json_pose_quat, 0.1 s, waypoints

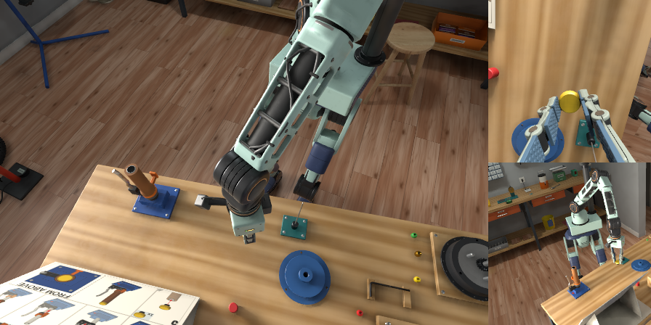R 536 115 914, 1 0 -100, -69 -72 0, 31. Base. Camera 684 246 1574, -39 -32 -86, -57 82 -5
{"arm": {"position": [0.536, 0.115, 0.914], "rotation": [0.001, -0.928, 0.374, -0.002], "gripper": 0.031}, "base": [0.000, 0.000, 0.000]}

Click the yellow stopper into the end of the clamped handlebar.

{"arm": {"position": [0.542, 0.097, 0.962], "rotation": [-0.002, -0.927, 0.374, 0.001], "gripper": 0.021}}
